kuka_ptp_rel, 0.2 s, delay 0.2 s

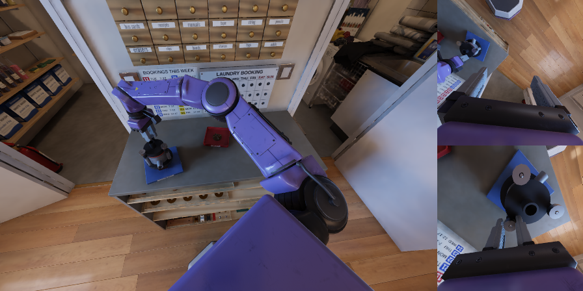R joints 110 8 53 52 99 93 151, 640 -104 158, 0 0 -100, -56 83 0, 26. L joints 152 -1 14 48 43 -132 60, 540 171 484, 0 0 -100, 0 100 0, 94. Torso joints 780. Base. Head -40 50. Camera 109 -49 631, 49 -41 -77, -64 -77 0

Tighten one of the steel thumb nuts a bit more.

R: PTP_REL {A1 0.90, A2 -0.11, A3 0.04, A4 -0.28, A5 0.05, A6 1.19, A7 -0.71}
R: GRIP(38.2)
L: PTP_REL {A1 0.05, A2 0.01, A3 0.00, A4 0.07, A5 -0.03, A6 0.05, A7 -0.03}
